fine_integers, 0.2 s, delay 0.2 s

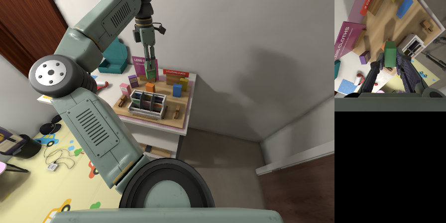R 755 84 231, 0 0 -100, -92 -39 0, 27. Base. Camera 232 0 502, 63 0 -78, 0 -100 0
75509,8387,23112,-26216,17285,-67,2721,0,0,0

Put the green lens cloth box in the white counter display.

67983,14043,24463,-21719,22732,42,2501,5,7,0
